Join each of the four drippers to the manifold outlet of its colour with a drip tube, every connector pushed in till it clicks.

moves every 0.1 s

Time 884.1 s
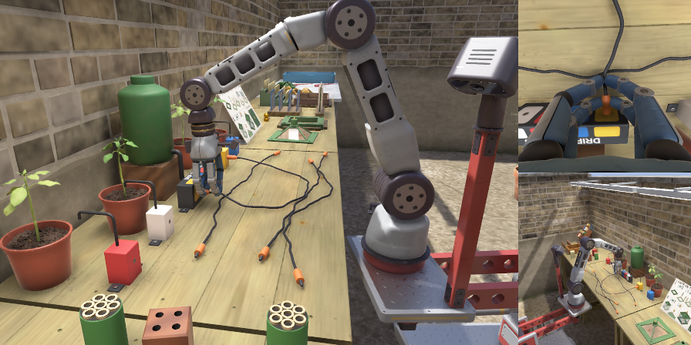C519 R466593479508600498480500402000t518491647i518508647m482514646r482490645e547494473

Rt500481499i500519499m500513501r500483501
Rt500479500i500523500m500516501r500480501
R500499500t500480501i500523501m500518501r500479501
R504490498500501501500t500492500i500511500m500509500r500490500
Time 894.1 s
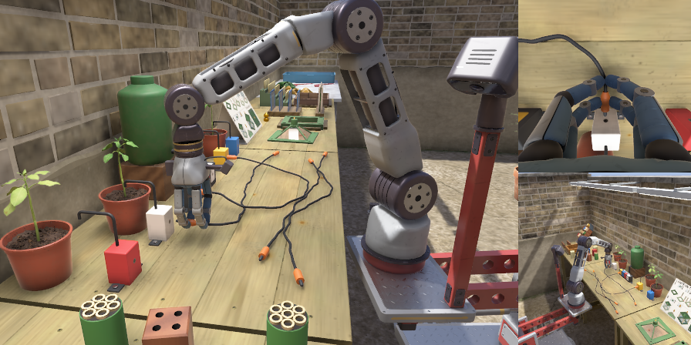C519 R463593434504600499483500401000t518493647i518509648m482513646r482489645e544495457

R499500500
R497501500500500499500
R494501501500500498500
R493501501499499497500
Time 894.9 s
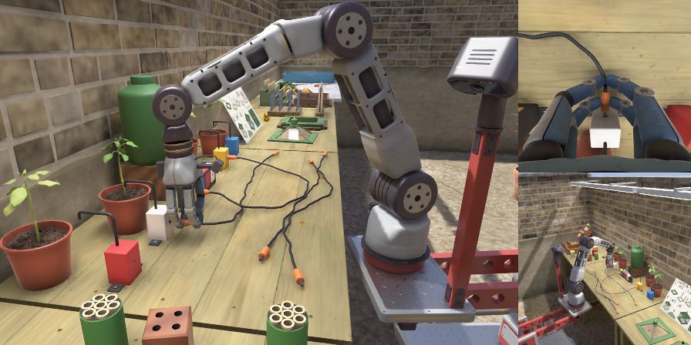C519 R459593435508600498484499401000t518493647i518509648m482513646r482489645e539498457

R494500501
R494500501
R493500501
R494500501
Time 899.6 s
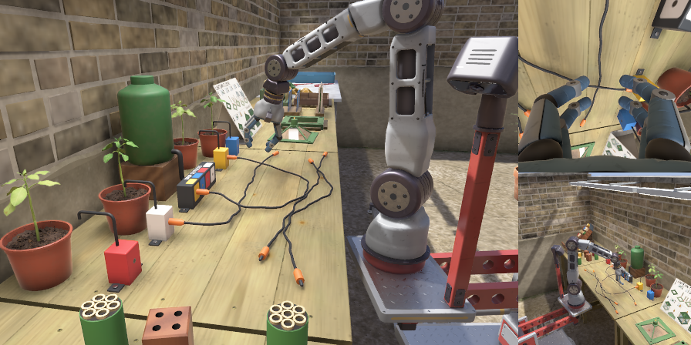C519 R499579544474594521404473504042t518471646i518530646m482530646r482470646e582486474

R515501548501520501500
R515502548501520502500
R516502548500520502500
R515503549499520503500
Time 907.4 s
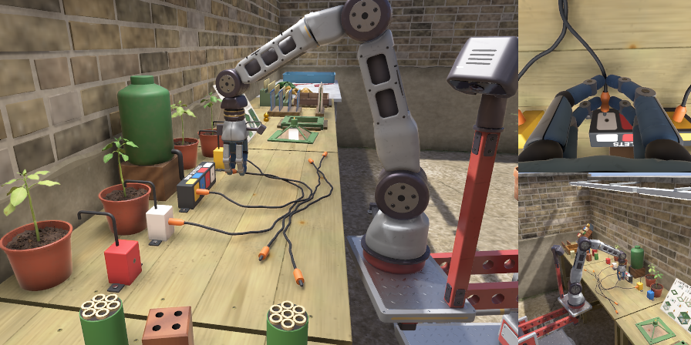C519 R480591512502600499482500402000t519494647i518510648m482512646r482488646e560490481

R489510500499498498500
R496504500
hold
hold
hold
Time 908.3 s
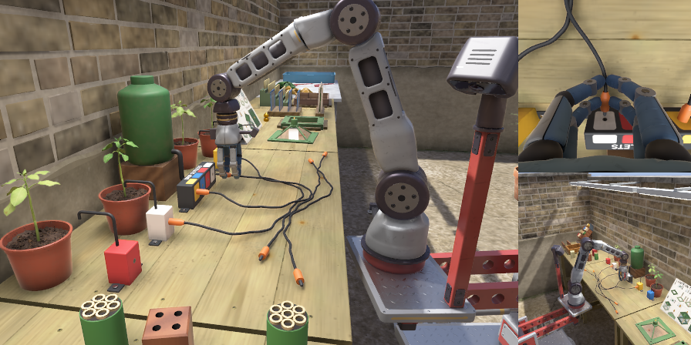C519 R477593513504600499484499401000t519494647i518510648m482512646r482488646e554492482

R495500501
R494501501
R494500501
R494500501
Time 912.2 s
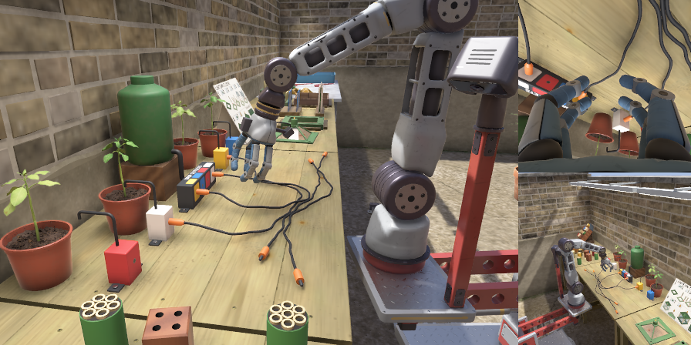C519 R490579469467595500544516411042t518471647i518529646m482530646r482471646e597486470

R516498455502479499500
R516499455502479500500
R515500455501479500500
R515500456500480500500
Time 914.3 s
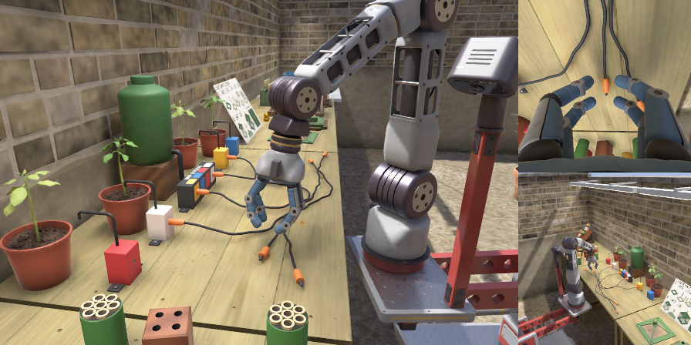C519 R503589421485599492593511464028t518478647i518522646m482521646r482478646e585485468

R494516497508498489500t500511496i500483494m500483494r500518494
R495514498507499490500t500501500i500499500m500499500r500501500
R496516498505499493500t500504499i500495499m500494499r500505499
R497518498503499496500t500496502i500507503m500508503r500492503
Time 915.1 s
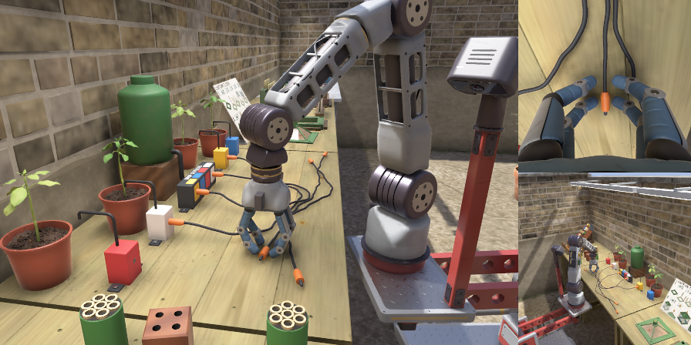C519 R500601420501600503594500467021t518481646i518519646m482519646r482481646e568488458

hold
R500502500t500501500i500499500m500499500r500501500
R500503500t500504500i500495500m500496500r500504500
R500503500500501499500
Rt500504500i500495500r500504500
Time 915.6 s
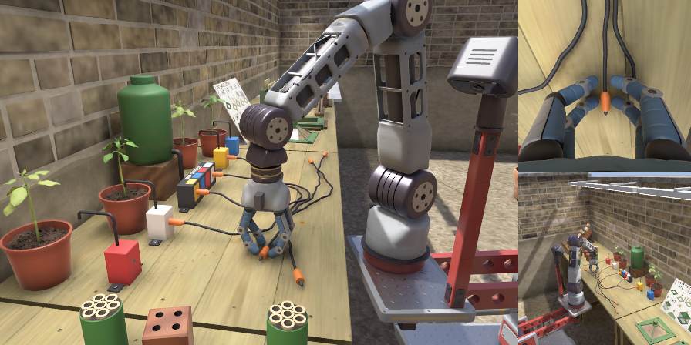C519 R500601420501600502594500466014t518485646i518515647m482517646r482483646e568488458

Rt500504500i500495500m500496500r500504500
Rt500504500i500495500m500496500r500504500
Rt500504500i500495500r500504500
Rt500504500i500495500m500496500r500504500
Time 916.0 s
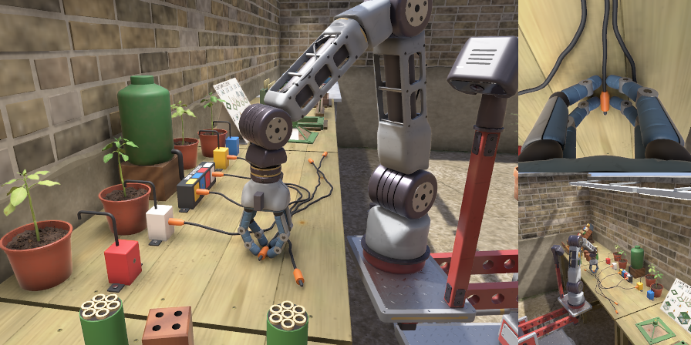C519 R500601420501600502594500466004t518489646i518510647m482515646r482485646e568488458

Rt500504500i500495500m500501500r500499500
Rt500504500i500495500
Rt500505500i500494499m500501500r500499500
Rt500504499i500496499
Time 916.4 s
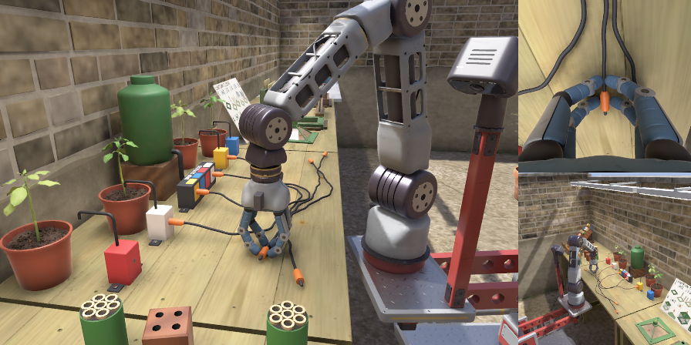C519 R500601420501600502594500466002t518491648i518509648m482516646r482485646e568488458

Rt500512494i500482491m500484494r500516494
R501501500500500501500t500523487i500467480m500469484r500531484
R500492500499500502500t500531480i500457468m500460474r500540474
R499481499497502504500r500538475
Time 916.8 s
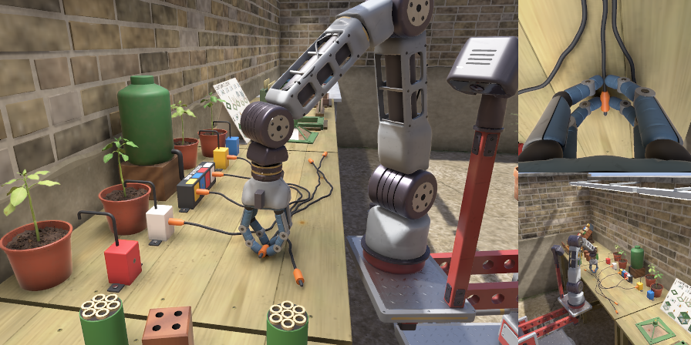C519 R500599420499600502594501466001t519491647i518509647m482513645r482488645e569488458

R497476498494506507500m500462475
R495476496492510510500
R494479494491513511500
R492482492490514511500
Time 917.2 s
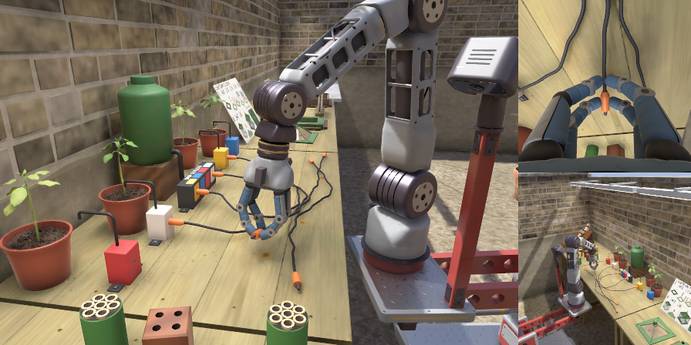C519 R498590417485598492587509451001t519491647i518509647m482513645r482488645e579486464

R490485491490515510500
R488485489490515508500
R485486486490516505500
R481487484491518502500
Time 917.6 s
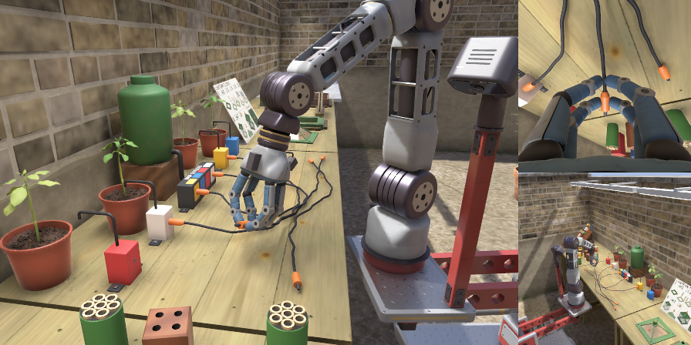C519 R492583412472595483572509432001t519491647i518509647m482513645r482488645e583485467

R479490483493519499500
R478492483493519497500
R477495482493519497500
R476497482494519497500t500530481
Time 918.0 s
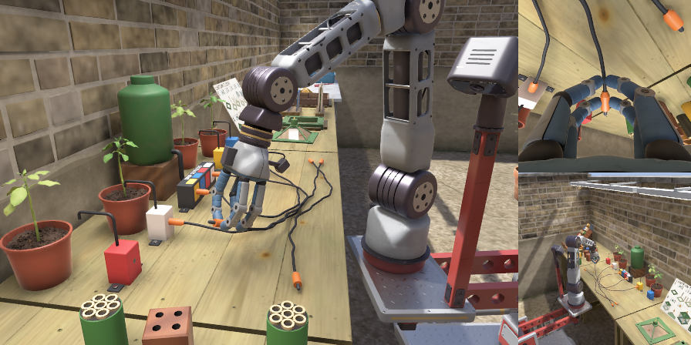C519 R482580405471594482551499414001t519491647i518508647m482513645r482488645e576486462

R475500483494519497500
R475503484494519497500i500458469
R476505484494519495500
R476507485496518494500
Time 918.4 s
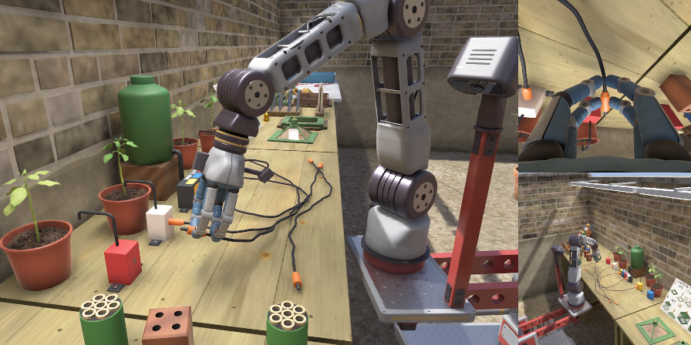C519 R472581398472594482525489404001t518491647i518508647m482513645r482489645e566489456

R478509488499517491500
R480509490502515488500
R481510492504514486500
R481511494505514486500
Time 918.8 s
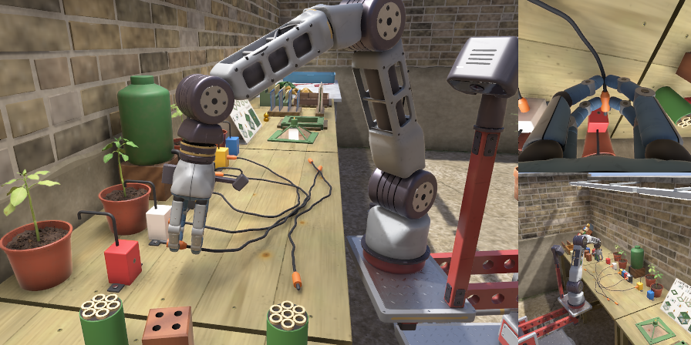C519 R464585395486599490501490400001t518491647i518508647m482513645r482489645e551494448

R482513496505514486500
R482514497506513487500
R482516499505509490500
R484515500503505494500
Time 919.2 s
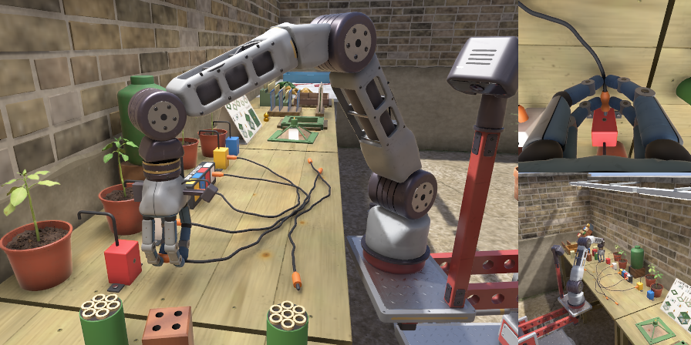C519 R457591394502600498485499401001t518491647i518508647m482513645r482489645e536504440

R490509501
R496503500501501499500
hold
R500501500500500500500
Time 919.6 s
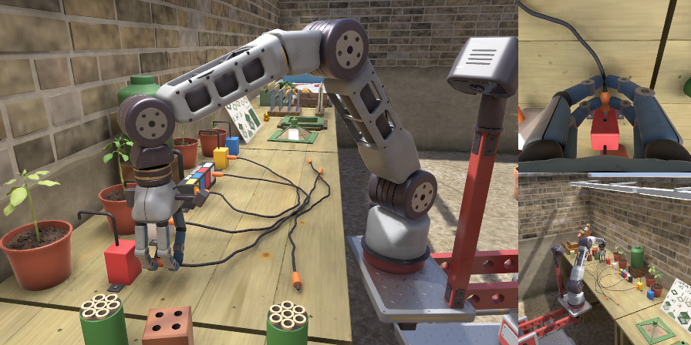C519 R455593394504600499483500401001t518491647i518508647m482513645r482489645e532507438

hold
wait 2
R499500500
R496500501
R494500501500501499500
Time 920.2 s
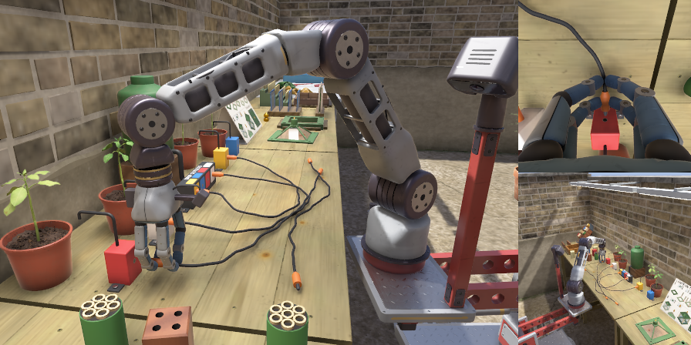C519 R454593395503600499483500401001t518491647i518508647m482513645r482489645e532507438

R494501501
R494501501500501499500
R494500501
R494500501
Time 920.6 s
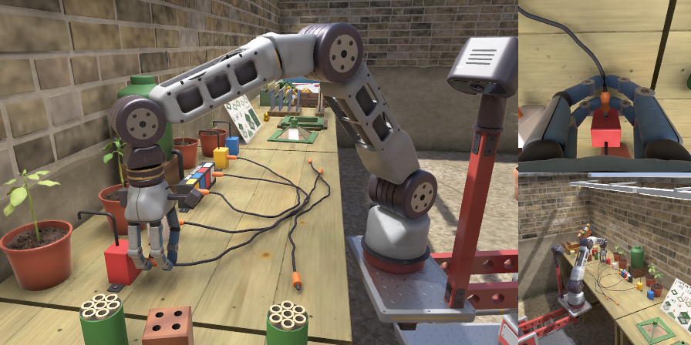C519 R452593395505600499482500402001t518491647i518508647m482513645r482489645e529508438

R495500500
R494500500
R494500501
R493500502
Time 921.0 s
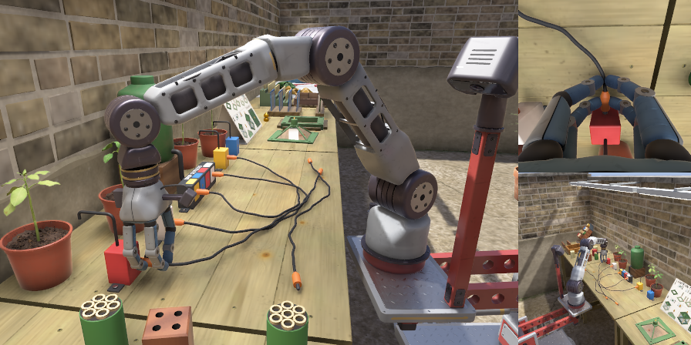C519 R450593396505600499482500402001t518491647i518508647m482513645r482488645e528510438

R493500501
R492500501
R491500502
R493500501
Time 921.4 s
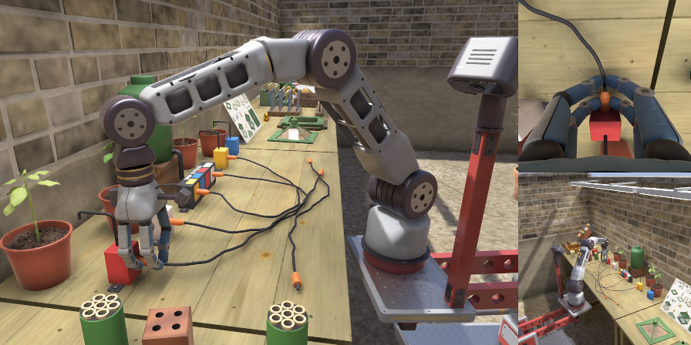C519 R448593396505600499482500402001t518491647i518508647m482512645r482488645e526511438

R494500501
hold
hold
R498500500
R501500500
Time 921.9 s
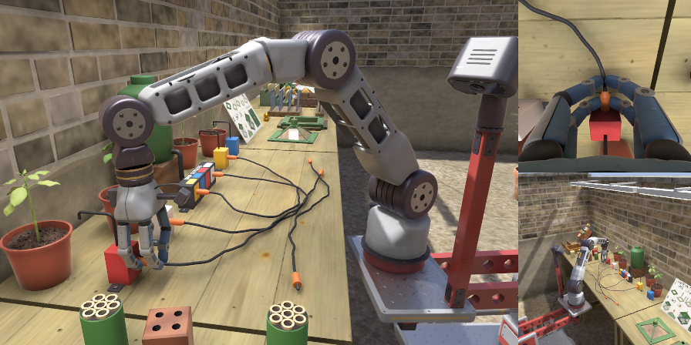C519 R448593396505600499482500402001t518491647i518508647m482512645r482488645e526511438

R502500500
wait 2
R500500500m500462476r500536476
Rt500519488i500471481m500473485r500526485
R500500500t500497497i500498495m500497497r500502497
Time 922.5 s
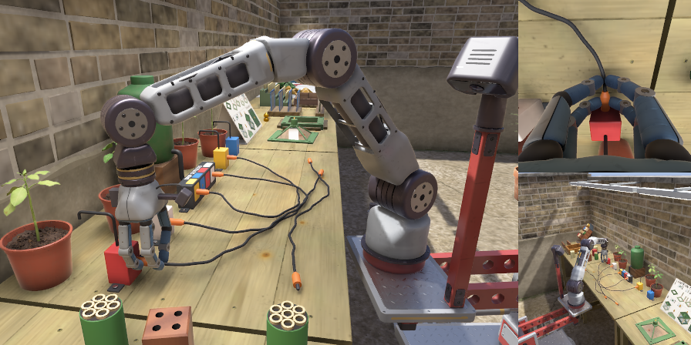C519 R448593396505600499482500402001t518491647i518508647m482513646r482488645e527511438

Rt500482500i500518499m500514501r500485501
Rt500479500i500523500m500518501r500482501
R501498501t500481502i500523502m500519502r500481502
R506490504t500493500i500511501m500509501r500491501
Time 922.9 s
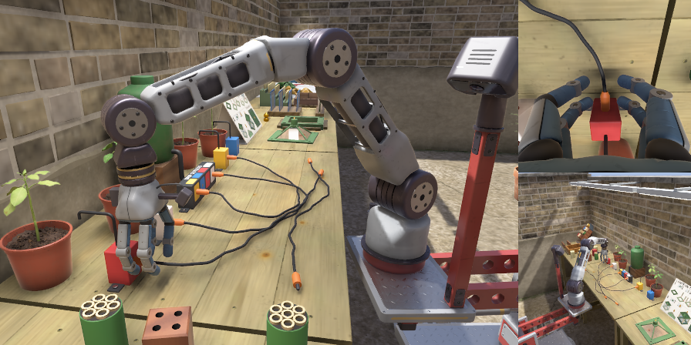C519 R448593396505600499482500402043t518470647i518529646m482530647r482471646e527510438

R513482509499500501500i500503500m500502500r500498500
R523478522497502505500r500501500
R531481534496506509500t500501500i500499500
R533484540495510511500m500499500
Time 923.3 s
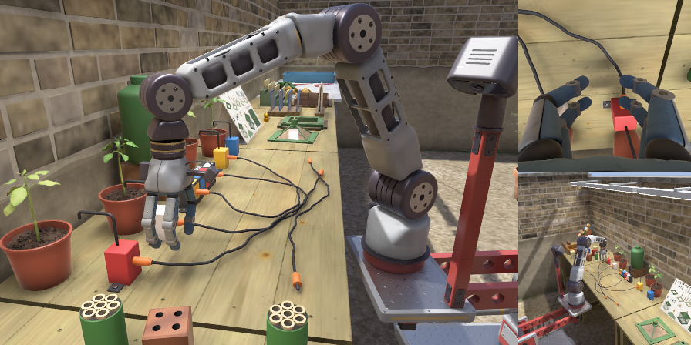C519 R458585406495600495477494403043t518470646i518530646m482530647r482470646e540500446

R531489539495512512500
R529492539494514512500
R529493538494515512500
R529494541494516511500
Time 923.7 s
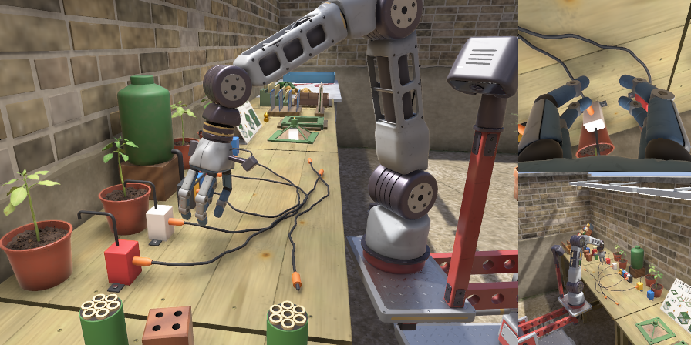C519 R470582422476597489460480411042t518471646i518529646m482529647r482471646e564489460

R531494543495516509500
R532495546496517504500
R533495547497517501500
R532496548498518499500
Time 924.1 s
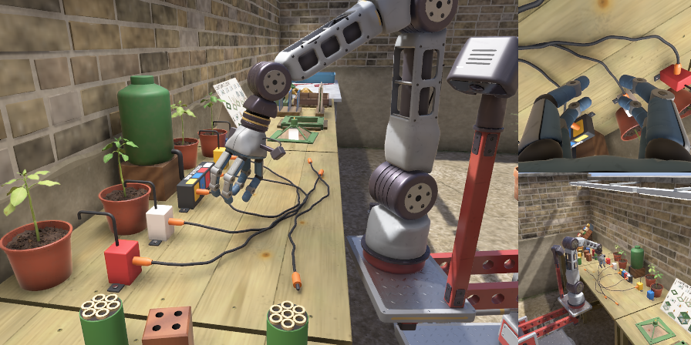C519 R484579441467594490441472424042t518471646i518529646m482529647r482471646e586485469

R532496548499518498500
R532497548499518497500
R533497548499518498500
R532497548499518498500
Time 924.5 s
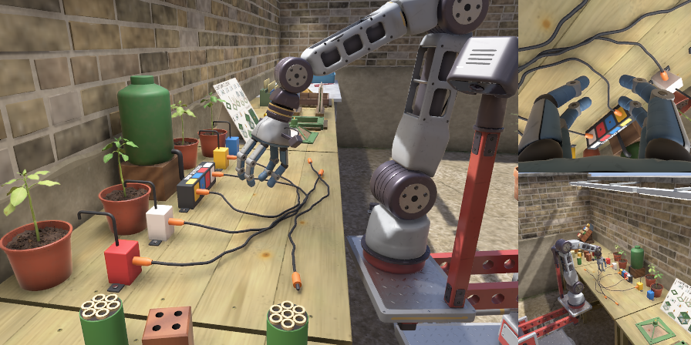C519 R498578461468595496423472443042t518471646i518529646m482529647r482471646e604487472

R531498548500518498500
R529499545500517499500
R526499539501515498500
R518498528501511493500
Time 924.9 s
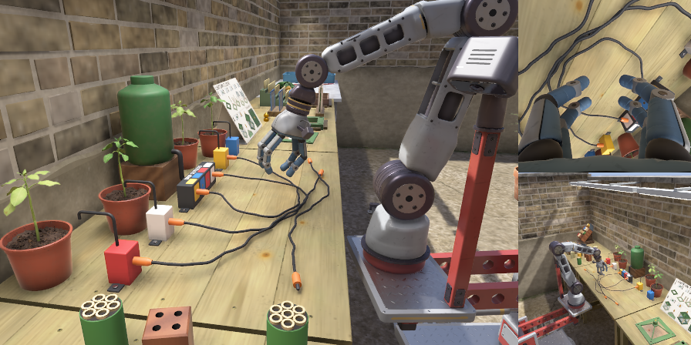C519 R510578478470595503411473462042t518471646i518529646m482529647r482471646e617490467

R510499520500507487500
R507500517498506483500
R508500517497507481500
R510500519497507481500
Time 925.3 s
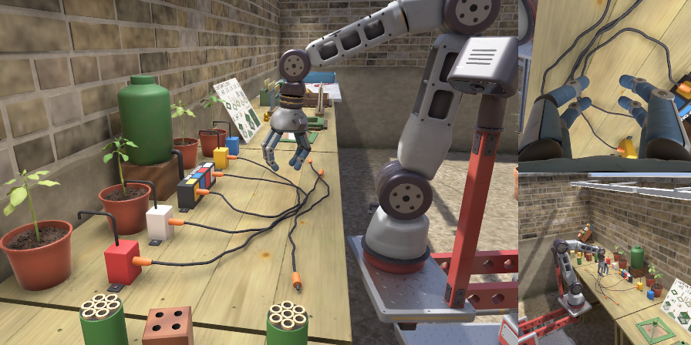C519 R515578485494600500404494472042t518471646i518529646m482529647r482471646e608487466

R512500523497508482500
R518500531497511486500
R524500539497515490500
R529501546497517494500
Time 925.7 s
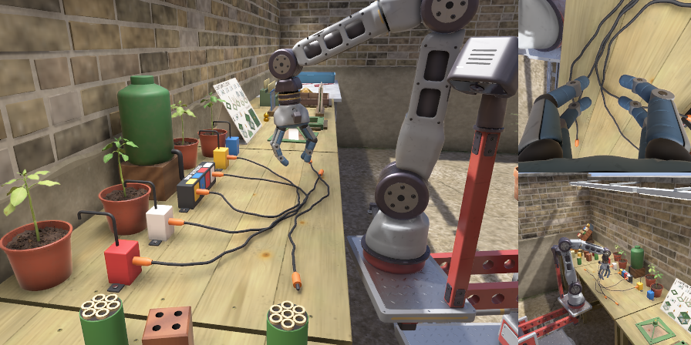C519 R524578499511599494401511489042t518471646i518529646m482529647r482471646e598486466

R531502549498518497500
R532502549500518500500
R532503549502518502500
R532504549504516504500
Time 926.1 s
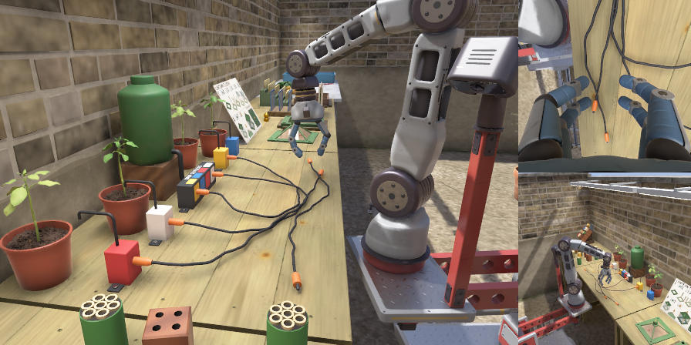C519 R537579519508599490402509515042t518471646i518529646m482529647r482471646e595486463

R531506547506513505500
R525508536507508505500
R517509524507504504500
R508506512505501503500
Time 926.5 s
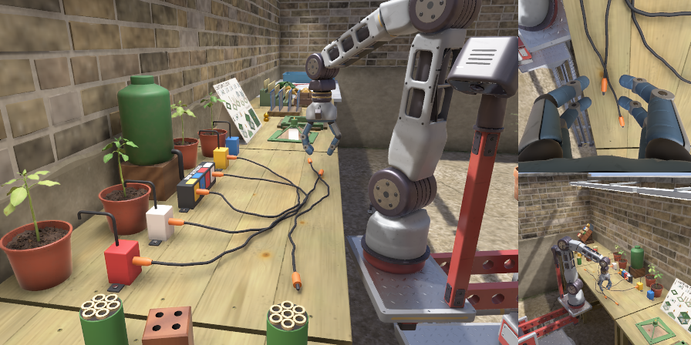C519 R546582532501600498403501526042t518471646i518529646m482529647r482471646e594486461

hold
hold
hold
hold
R500505500t500503500i500497500m500497500r500503500
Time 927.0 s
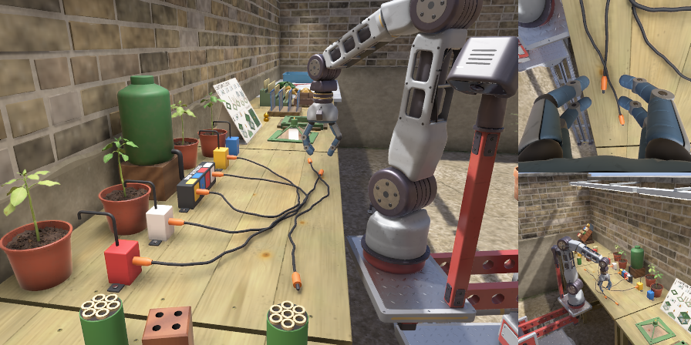C519 R546582533500600499403500525042t518471646i518529646m482529647r482471646e594486460

R501510501500501500500t500507500i500493500m500493500r500507500
R502515501500502500500t500505500i500495500m500495500r500510500
R502519500499503500500t500505500i500495500m500495500r500505500
R502522500499503501500t500505500i500495500m500495500r500505500
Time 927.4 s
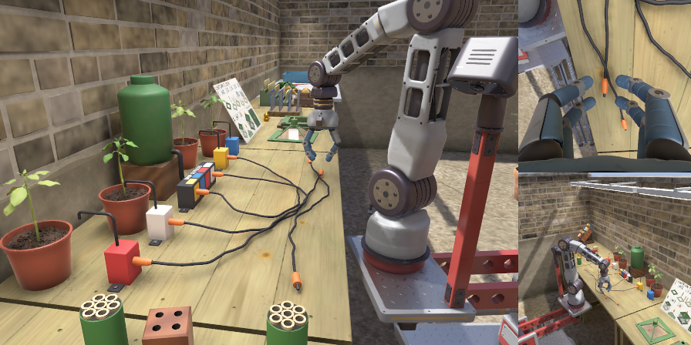C519 R547588533500600498404501528031t518477646i518524646m482524647r482478647e593486462

R502524500499503501500t500503499i500496499m500496499r500504499
R502521500t500512496i500483494m500482494r500518494
R501518500500502500500t500501500i500498500m500498500r500501500
R501513500t500505499i500492498m500492498r500508498
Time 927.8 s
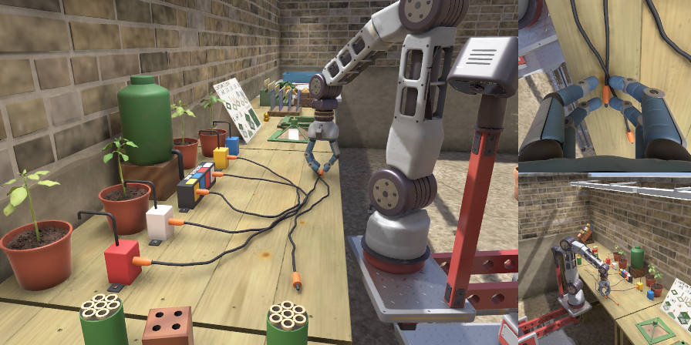C519 R548597533499600498405500531011t518486644i518513643m482512644r482489644e590485466

R501509499t500495502i500507503m500507503r500492503
R504504499
R508501498
R510500497
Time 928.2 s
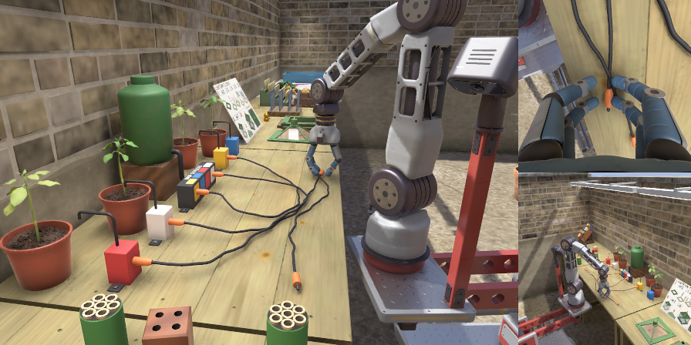C519 R549599533499600498405500531021t518481646i518518646m482518646r482482646e590485466

R510500496
R505501498m500501500
R500502500
R498505501
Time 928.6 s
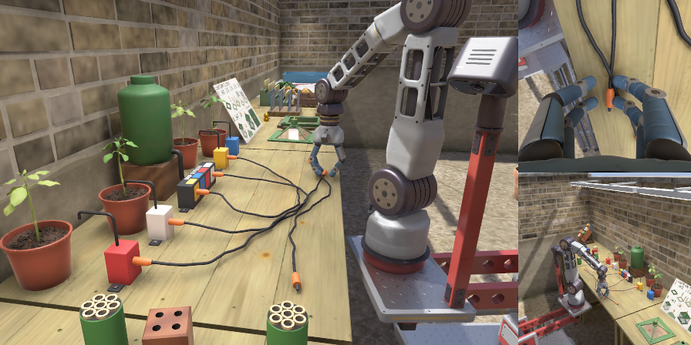C519 R551600532499600498405500532023t518481646i518520646m482520646r482481646e591485465

R499507500
R499506500
Ri500501501
Rm500500501
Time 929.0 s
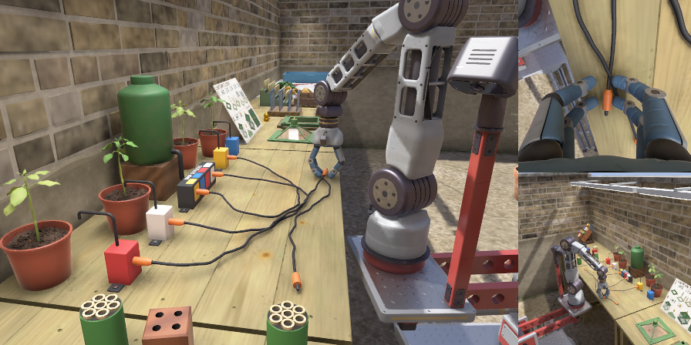C519 R551601532499600498405500532021t518481646i518518646m482519646r482481646e590485466

Ri500502502
Rt500501500i500501501r500501500
R498503501500504500500t500504500i500497501m500497500r500505500
R497504502500508500500m500496500
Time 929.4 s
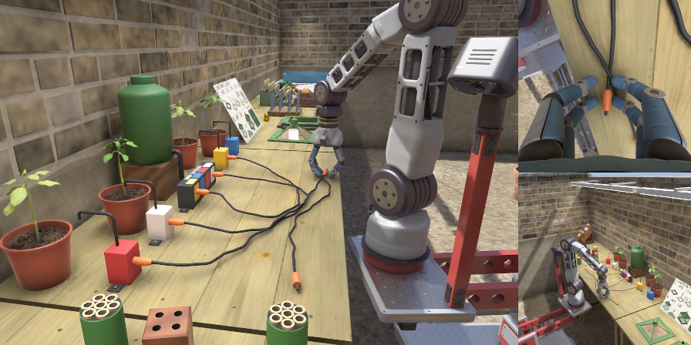C519 R551601532498600498406499533019t518482646i518517646m482518646r482482646e590485466

R497504501t500504501i500497501r500505500
R499503500500503499500t500504500i500497501m500497501r500505500
R500503500t500504500i500497501r500501500
Rt500505500i500497501m500502501r500500499
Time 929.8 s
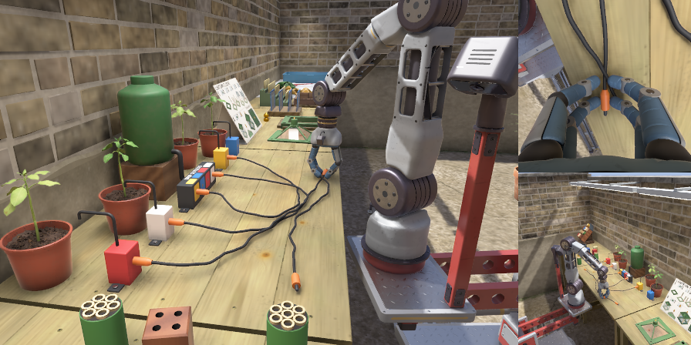C519 R550601532498600498408499539009t518487646i518512646m482515646r482486647e590485466

Rt500505500i500496500r500500499
Rt500505500i500495500
Rt500505500i500499500m500503501r500501500
Rt500505500i500501500r500500501
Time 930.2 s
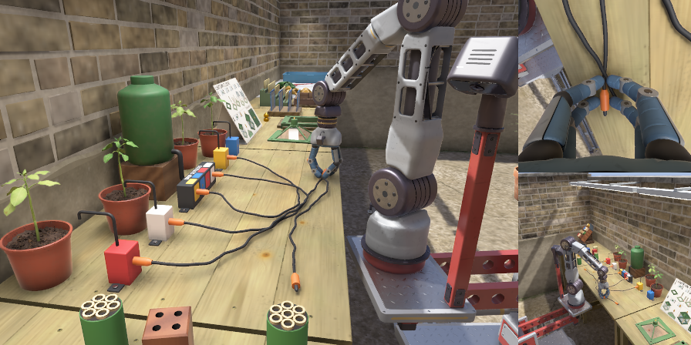C519 R550601532498600498408499539002t518493647i518511647m482514646r482485647e590485467

Rt500505500i500501500r500500501
Rt500506500r500501500
Rt500504498i500495499m500497500r500507498
R500501500t500513493i500481492m500483494r500520491
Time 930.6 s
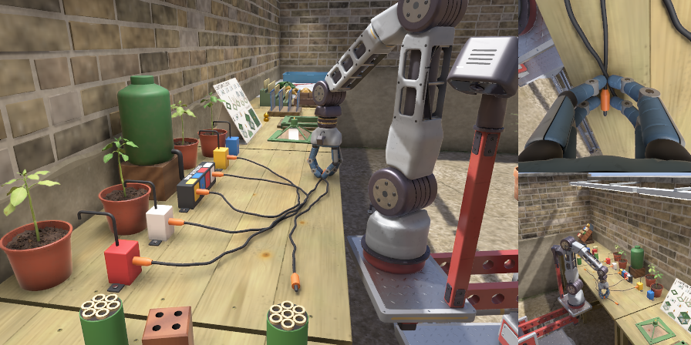C519 R550601532499600498408499539001t518496648i518513646m482515646r482486647e590485467

R499492499t500523485i500466481m500468483r500534481
R496481498500498500500t500529480i500458472m500460475r500540473
R490473495501492500500i500460472m500461475
R484472491501486500500
